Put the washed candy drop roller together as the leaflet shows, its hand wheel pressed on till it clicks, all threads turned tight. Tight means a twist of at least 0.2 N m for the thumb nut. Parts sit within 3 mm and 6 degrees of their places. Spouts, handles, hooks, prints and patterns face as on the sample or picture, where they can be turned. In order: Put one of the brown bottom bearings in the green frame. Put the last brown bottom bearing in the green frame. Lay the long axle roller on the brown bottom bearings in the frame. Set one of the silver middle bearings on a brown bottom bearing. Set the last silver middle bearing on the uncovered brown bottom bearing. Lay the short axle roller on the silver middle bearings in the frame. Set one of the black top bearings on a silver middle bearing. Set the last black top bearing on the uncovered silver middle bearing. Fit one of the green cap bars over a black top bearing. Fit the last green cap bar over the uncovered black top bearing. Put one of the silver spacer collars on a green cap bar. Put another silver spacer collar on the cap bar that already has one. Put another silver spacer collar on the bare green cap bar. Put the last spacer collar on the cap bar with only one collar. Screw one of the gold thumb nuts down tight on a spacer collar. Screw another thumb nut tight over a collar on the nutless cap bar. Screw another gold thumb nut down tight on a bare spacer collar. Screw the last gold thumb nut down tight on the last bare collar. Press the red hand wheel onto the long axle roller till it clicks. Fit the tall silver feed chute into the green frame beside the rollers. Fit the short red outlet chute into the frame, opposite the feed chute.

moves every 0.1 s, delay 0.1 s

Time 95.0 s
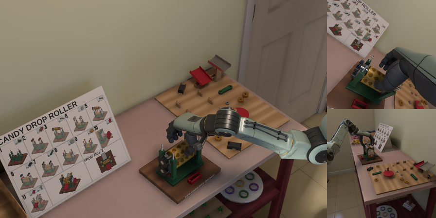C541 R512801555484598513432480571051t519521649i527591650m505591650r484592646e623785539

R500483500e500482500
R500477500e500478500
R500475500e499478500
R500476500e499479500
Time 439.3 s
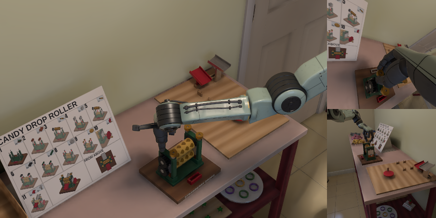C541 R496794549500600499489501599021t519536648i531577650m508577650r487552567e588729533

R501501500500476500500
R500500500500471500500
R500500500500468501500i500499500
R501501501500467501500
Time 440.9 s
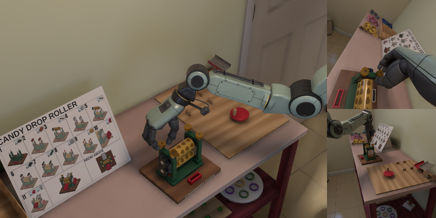C541 R496794550500600501411500455026t519533649i531579650m508579650r487548580e606747555

R499500501499466499500
R500499501499466500500
R500499501499471500500
R500500500499476499500
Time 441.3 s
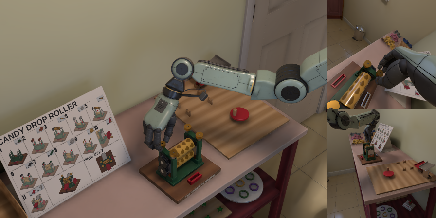C541 R496794550499600500443500418026t519533649i531579650m508579650r487548580e594735561

R500500500500478499500t501502500i500499500m500498500
R500499500500481499500t501505500i500495500m500495500
R500499500500485500500m500495500
R500499500500490500500t500500499i500495500m500496500
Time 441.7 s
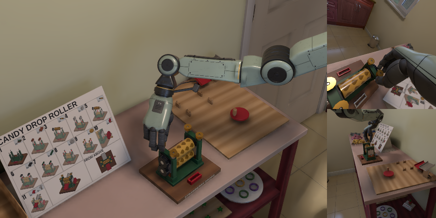C541 R496794550500600500470500405021t520536649i531576650m508575650r487548580e583720563

Rt500511497i499496498m500496498r500500499
Rt502525492i498489496m499490495r500500497
Rt504537485i497484493m499485492r500500496
Rt505538484i497482494m499485493r500500496
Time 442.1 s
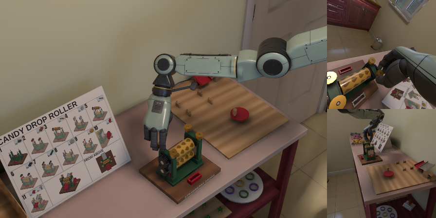C541 R496794550500600500473500404017t519538648i531575650m507573649r487548577e581717564

R500499500500504500500t505536485r500500496
R500499500500510500500t505535485r500500497
R501500499500515500500t504532487i498483494m500487494r500501497
R501500499500519500500t503529489i498484494m500489495r500501497
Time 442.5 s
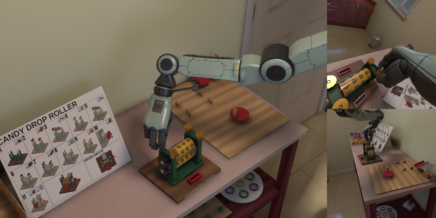C541 R496794551500600500457500410016t519539648i531575650m507573649r487549572e586726563

R501500499500522500500t503526490i498486495m500490495r500501497
R502500499500525501500t503524492i497488496m500491496r500501497
R501500499501530501500t503523492
R501500499501534500500m500491496r500501498
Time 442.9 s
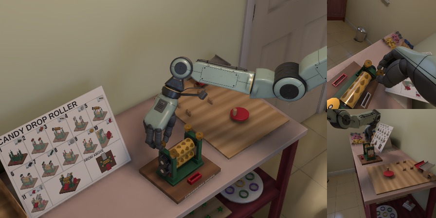C541 R496794551500600500428500430017t518538648i531575650m507573649r487550569e599740559

R501500499500534500500r500502499
R500500499500533500500t504525491i498487495m500489495
R500500499500532500500t505527490i498486495m500488495
R500499499501531500500t505528490
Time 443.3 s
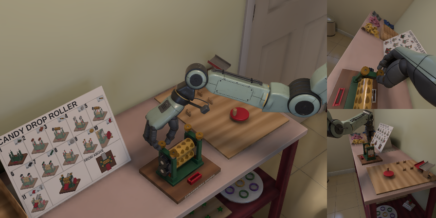C541 R497794550500600499402500480016t518539648i531575649m507574649r487552568e609749553

R500499499501531500500t506529489i498485495m500487494
R500500499501531500500
R500499499501531500500
R500499499501531500500
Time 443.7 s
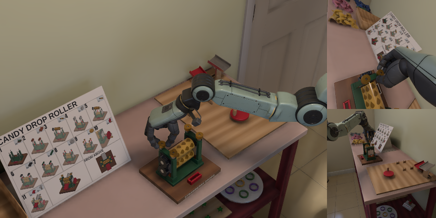C541 R497794550500600499402500522016t518539648i531575649m508574649r487552568e612751546

R500499499501531500500
R500499499501532500500
R500499499501533500500t505527490
R499499499500534499500
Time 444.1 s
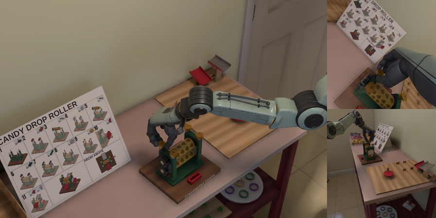C541 R497794550499600500424500565016t518539648i531575649m508574649r487552568e608749540

R499499499500535499500
R499499499501536499500
R499499499501534499500
R499499499501529499500
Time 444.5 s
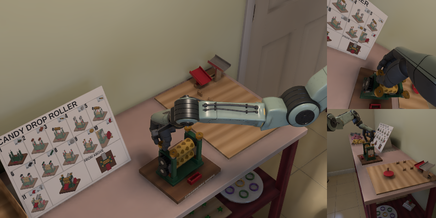C541 R496794550500600499468500595016t518539648i531575649m508574649r487552568e595738535

R499499499500524499500
R499499499500522500500t504519494i498490497m500491497
R499499499500519500500t501506498i499497499m500497499
R499499499500514499500t500499500i500501500m500500499
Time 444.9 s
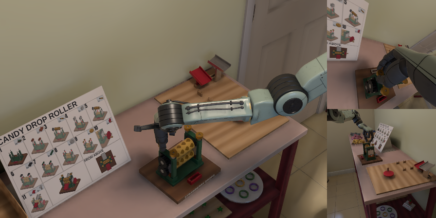C541 R496794549499600500502500600017t518538648i531575650m508575649r487552568e584724532

R500499500500502499500m500500499
R500499500500490499500t501499500i500501500m500500499
R501500500500483500500i500501500m500500499
R501500500500479500500t500498500i500502500m500502500
